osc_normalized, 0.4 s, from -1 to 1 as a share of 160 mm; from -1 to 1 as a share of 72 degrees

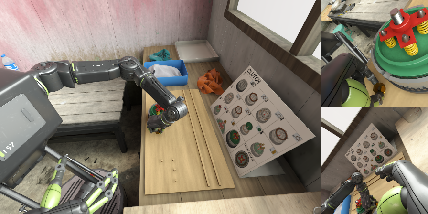R 427 -48 1134, -19 97 -11, 96 16 -24, 96, tips 15 -12 123, 21 106 124, 4 106 125, -13 107 122, -28 104 102. L 444 321 826, 1 1 -100, 100 -9 1, 5, tips 15 -33 123, 16 -62 124, 7 -44 65, -10 -41 58, -21 -40 53. Base. Camera 648 -151 1477, -26 68 -69, 95 32 -4

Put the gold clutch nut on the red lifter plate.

[0.000, 0.000, 0.000, 0.000, 0.000, 0.000, -1.00, 0.000, 0.000, 0.000, 0.000, 0.000, 0.000, 0.000, 0.000, 0.000, 0.000, 0.000, 0.000, 0.000, 0.000, 0.000, 0.000, 0.004, 0.016, 0.000, 0.000, 0.004, 1.00, 0.000, 0.000, 0.000, 0.000, 0.000, 0.000, 0.000, -0.006, -0.008, -0.006, -0.008, -0.009, -0.002, -0.006, -0.004, 0.000, 0.000, 0.000]
